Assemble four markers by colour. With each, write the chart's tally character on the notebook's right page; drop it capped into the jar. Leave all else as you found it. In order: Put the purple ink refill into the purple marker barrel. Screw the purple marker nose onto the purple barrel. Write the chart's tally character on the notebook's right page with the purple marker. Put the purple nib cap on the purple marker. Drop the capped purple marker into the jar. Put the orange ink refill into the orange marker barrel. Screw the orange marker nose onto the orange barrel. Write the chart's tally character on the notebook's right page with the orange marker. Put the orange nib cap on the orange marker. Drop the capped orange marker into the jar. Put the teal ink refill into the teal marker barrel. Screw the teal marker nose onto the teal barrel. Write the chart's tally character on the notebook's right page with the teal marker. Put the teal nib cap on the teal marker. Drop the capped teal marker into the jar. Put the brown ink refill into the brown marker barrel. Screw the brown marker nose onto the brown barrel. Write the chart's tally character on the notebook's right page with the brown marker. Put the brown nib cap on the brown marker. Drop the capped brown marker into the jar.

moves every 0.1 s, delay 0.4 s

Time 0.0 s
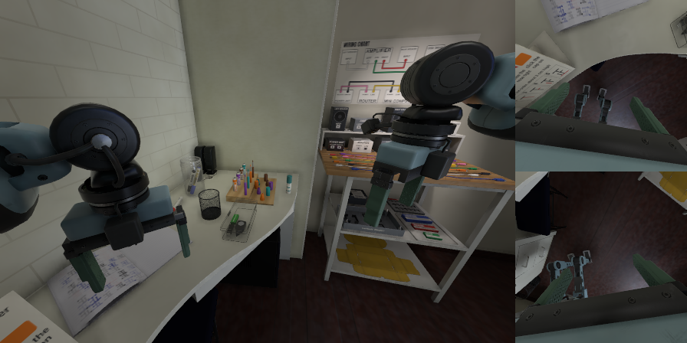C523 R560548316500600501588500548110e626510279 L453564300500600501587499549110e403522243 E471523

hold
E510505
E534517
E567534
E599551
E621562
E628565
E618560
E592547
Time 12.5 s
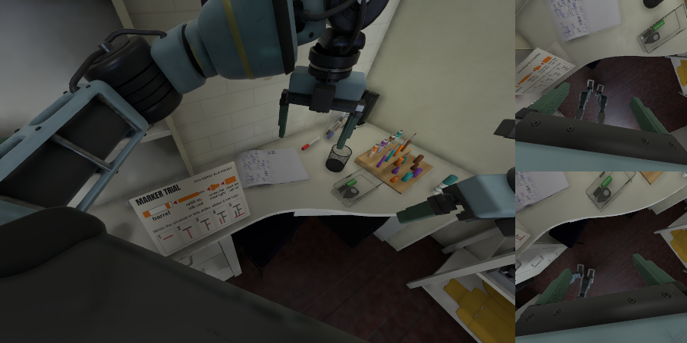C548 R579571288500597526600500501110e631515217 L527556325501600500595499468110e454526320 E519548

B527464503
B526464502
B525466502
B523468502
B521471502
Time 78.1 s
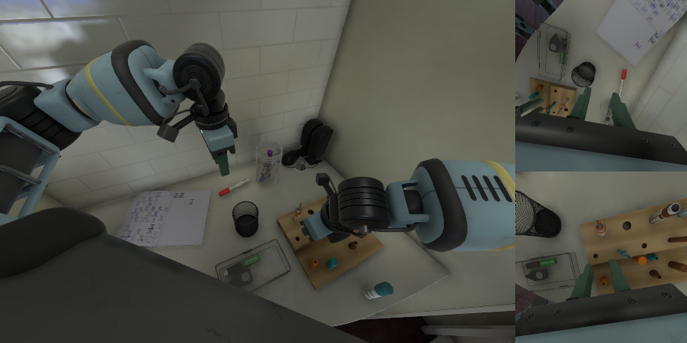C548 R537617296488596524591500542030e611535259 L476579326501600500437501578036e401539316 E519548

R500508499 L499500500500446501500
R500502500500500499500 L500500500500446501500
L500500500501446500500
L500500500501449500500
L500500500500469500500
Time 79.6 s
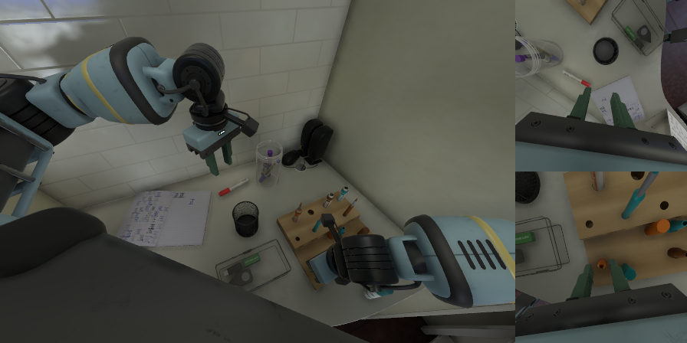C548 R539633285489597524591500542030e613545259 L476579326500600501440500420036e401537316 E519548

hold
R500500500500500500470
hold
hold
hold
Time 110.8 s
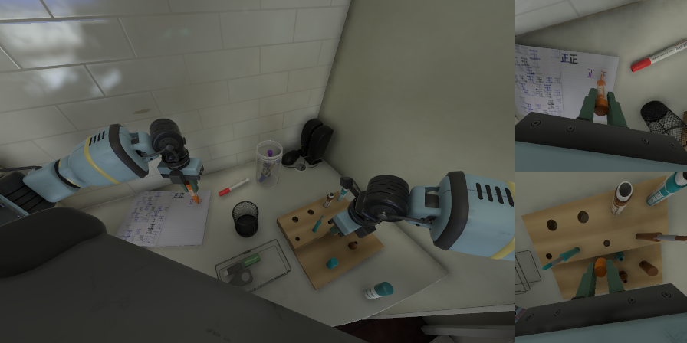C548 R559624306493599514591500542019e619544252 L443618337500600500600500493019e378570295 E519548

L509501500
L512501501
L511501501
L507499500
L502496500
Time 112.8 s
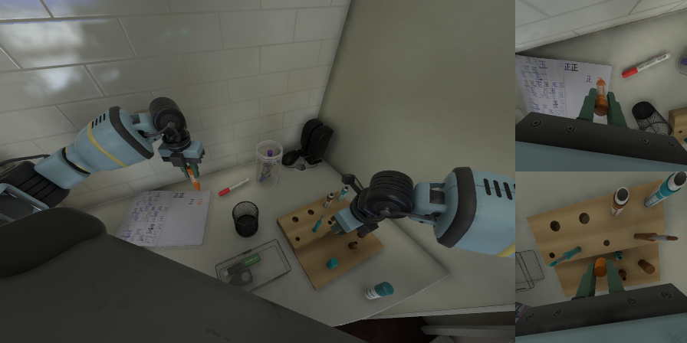C548 R559621306491599512592503540019e619543251 L446607344504600498600496493019e384569300 E519548

R496482497490512511500 L532477485493501482500
R495481497490512511500 L532476485493500482500
R495481497491512511500 L531476486494500482500
R495480497491512510500 L531476486494500482500
R496480498491512510500 L531475486494500482500
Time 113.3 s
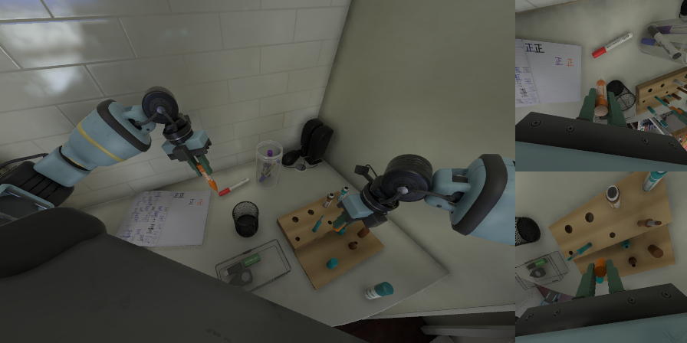C548 R557613304476597502595523520019e621541249 L460597338530595490595469494019e385570301 E519548

R495480498491512511500 L530475486493500482500
R495481498491512511500 L530475486493500482500
R496481498491512511500 L530475487494500482500
R496480498491512511500e505499492 L530475487494500482500
R496480498490512510500 L530474486494500482500
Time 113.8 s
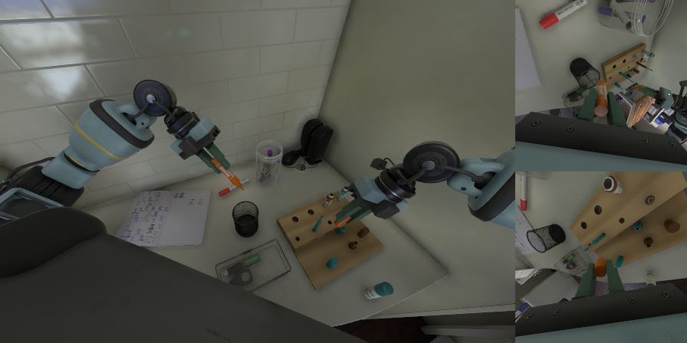C548 R554601302454589493589545490019e624542244 L479582329562575478577436500019e389576301 E519548

R495480498490512510500 L529474486494500482500
R495480499491512511500 L529474487494500482500
R496480499491512511500 L529473487494500483500
R496480499491512511500 L529473487493500483500
R496479499491512511500 L528473487493500482500
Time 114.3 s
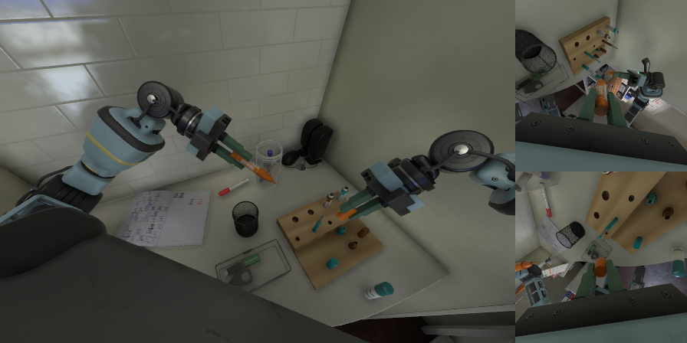C548 R551590301436576491573557462019e627542240 L496568321583547471552415509019e396584301 E519548

R496479499491512511500 L527475487494500482500
R497479500491512511500e505498489 L521479489495500486500
R497480500491512511500 L515485493497500490500
R496480500491512510500 L508492497498500494500
R496480500491512510500
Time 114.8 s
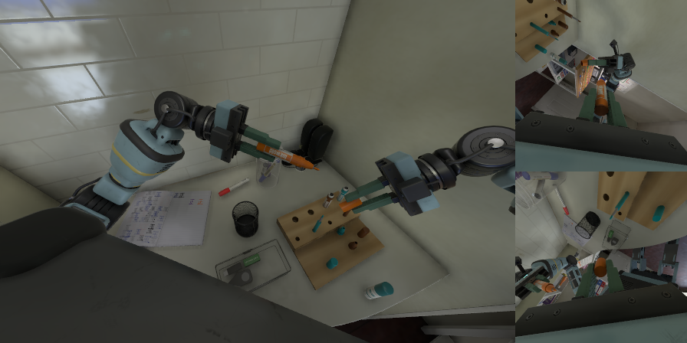C548 R549580301421561495551561439019e629543236 L510555315593517467525405519019e406591301 E519548

R497479500491512511500 L500500500
R497479500491512511500
R498480500491512511500
R498480500491512511500
R498480500491512511500
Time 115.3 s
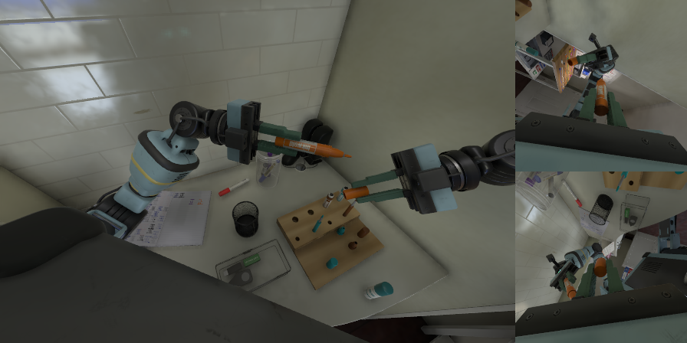C548 R547568301410543507520556419019e633543228 L517548312594500466509403524019e413597300 E519548

R498479501491512510500
R498480501491512510500
R498481501491512510500
R499484501493510509500e502495490
R499488500495507506500
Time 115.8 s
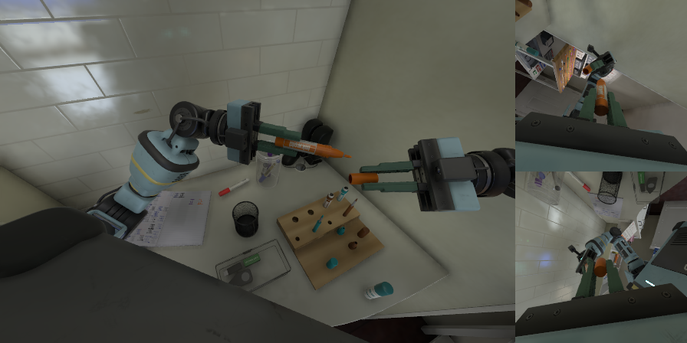C548 R546558301406527521492543410019e635544222 L517549311594500466509403524019e413597300 E519548

R500494500497503503500
hold
hold
hold
hold
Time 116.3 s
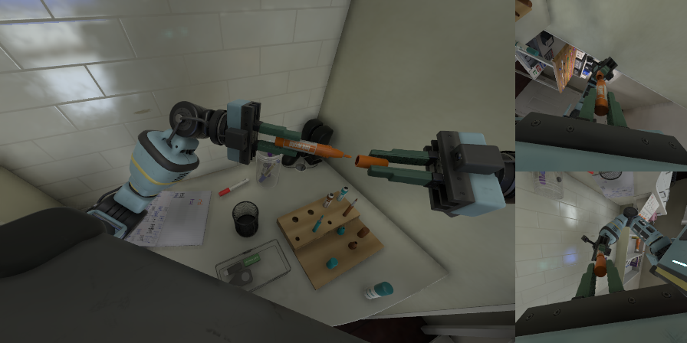C548 R545549301408516536469527409019e636542216 L517549312594500466509403524019e413597300 E519548

L504500497500499499500
L509500495499499498500
L515500493
L519500493500500499500
L518500494
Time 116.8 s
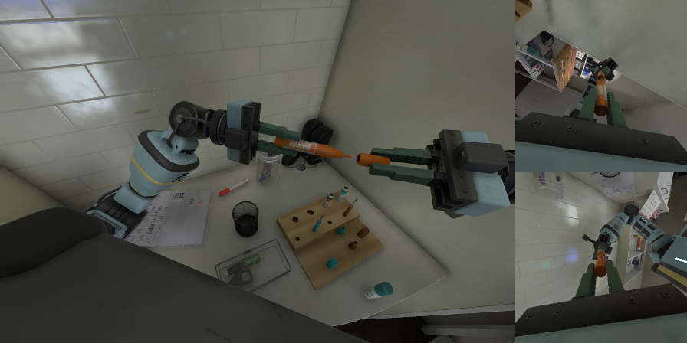C548 R546548301408515536468526409019e636542216 L517549311594500466509403524019e413597300 E519548

L515499495
L513499495
L513499496
L513499495
L513500495
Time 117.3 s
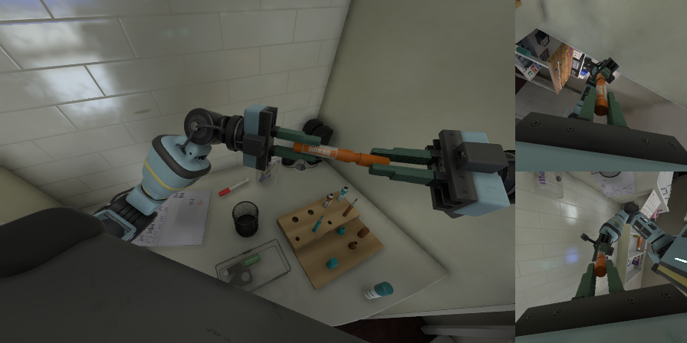C548 R545548301408515536468526409019e636542216 L526549308594498467507403525019e419598300 E519548

L510500495
L507500495
L500500498
L494500500
L493500501
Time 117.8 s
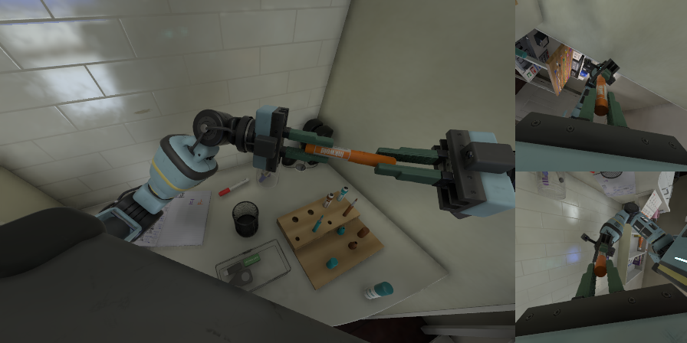C548 R548548301408515537467526409019e636542214 L530549307595498467507403525019e422598302 E519548

L495500501
L497500501
R500501500500500500500
hold
R501500499
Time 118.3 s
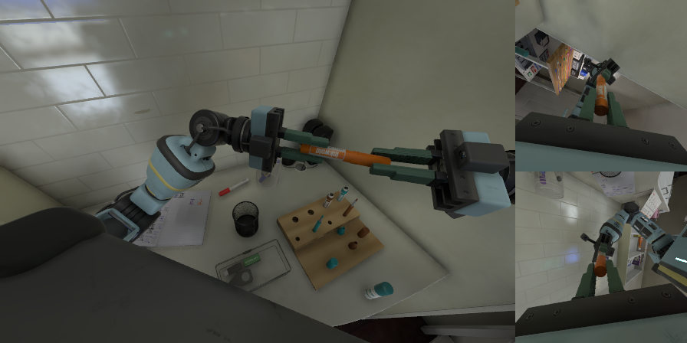C548 R546548301408515537468526409019e636542215 L528549307594498467507403525019e421598301 E519548

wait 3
R501500500500499500511
hold
R501500499500500500500
R501500499
hold
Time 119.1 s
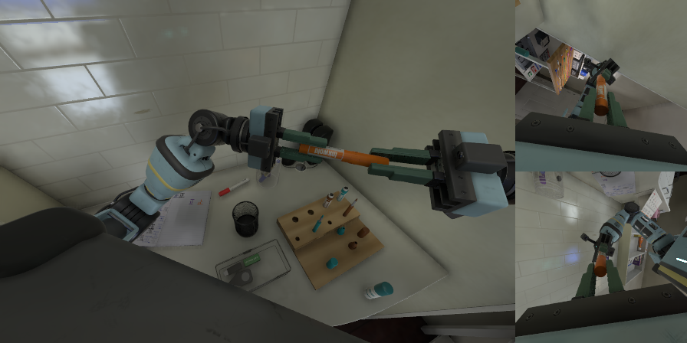C548 R545548301408515537468526409019e636542216 L527549307594498467507403525019e421598301 E519548

hold
hold
hold
R506500498 L495500503500500501500
R517501494501499499500 L485501508501500502500
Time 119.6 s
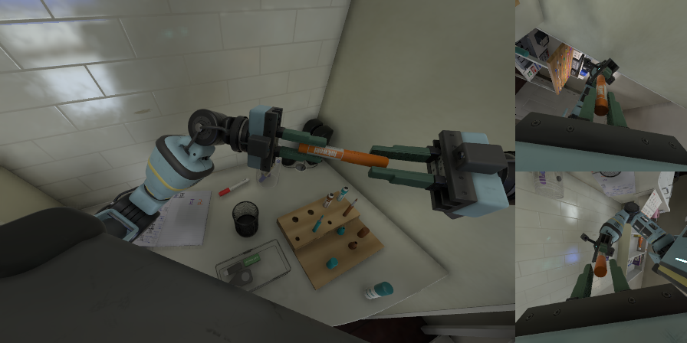C548 R545548301408515537468526409030e636542215 L527549308594498467507403525019e420598301 E519548

R520504493503496497495 L482504514503499506500
R512509496506493494500 L488507520505499512500
R504513499508491491500 L493509525506499516500
R500515501509489489500 L495510526507499517500
R497516501510488489500 L495510526507499518500
R496516501510488489500 L495510526507499518500
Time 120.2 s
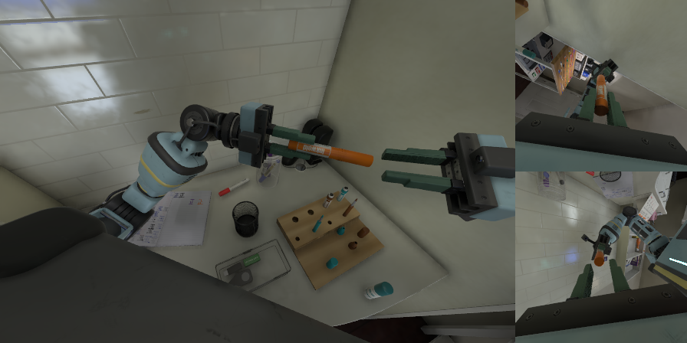C548 R552549299407517534472530409025e637543212 L522550312595505468513403522019e415593304 E519548

R496516501510488489500 L495510526508499518500
R496516502510489488500e495494518 L495510526508499518500
R496516502510489488500 L495509526508499518500
R496516501510488488500 L495509526508499518500
R496516501510488489500 L495509526508498518500
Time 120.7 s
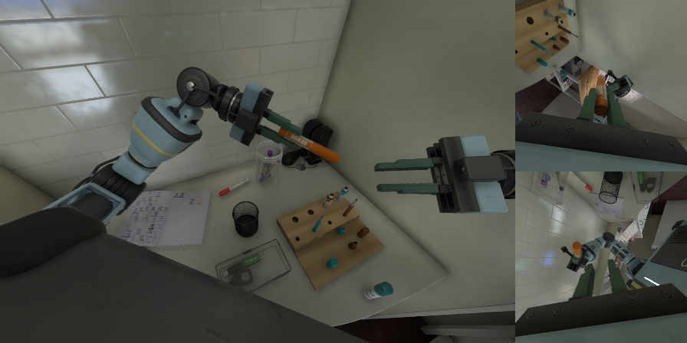C548 R551557299407530520497547412025e635543219 L519555325589536471541409512019e415581312 E519548

R497516502510489489500 L494509526507498518500
R497517503510489489500 L493508526507499518500
R497517503510488488500 L494508527508499518500
R497516503510488488500 L494508527508499518500
R497515503510488489500 L493507527508499518500
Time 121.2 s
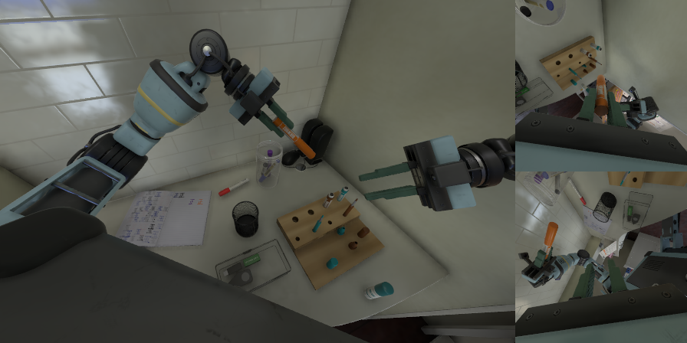C548 R549566300412547507527561425025e633541228 L516560339571567481569427501019e421565319 E519548

R498516502510489489500e493493513 L493507527508499518500
R498516503510489488500 L493507527508499517500
R498516503510488488500 L493507526508498517500
R498516504510488489500 L493507527508498518500
R498516504510489489500 L494505525507499517500
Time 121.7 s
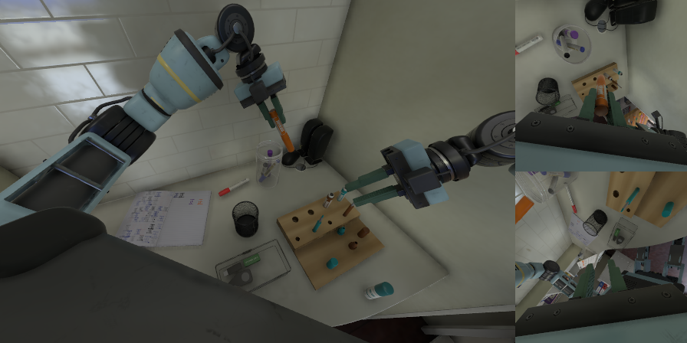C548 R547575302425566498558564449025e628539238 L512564355541591494591458494019e432549323 E519548

R498516504510489488500 L495504520506500514500
R498515503510488488500 L496503513504500509500
R497515504510488489500 L498501506
R498515504510489489500e492493510
R498515505510489488500 L500500500501500500500
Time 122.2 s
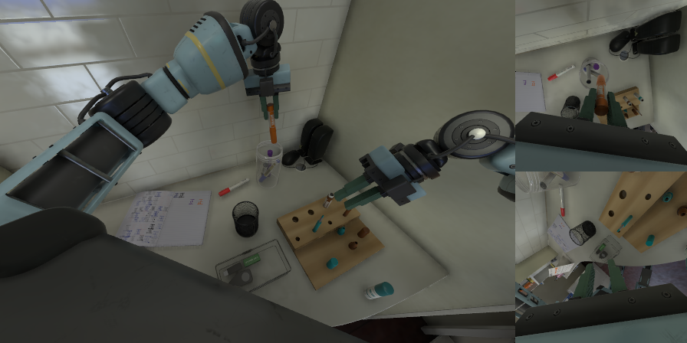C548 R546583304440580498578557473025e625537243 L509568368513599506599487492019e443541323 E519548

R498515505510488488500
R498515504510488489500
R498514505511488489500
R499514505511488489500
R499515504510489489500
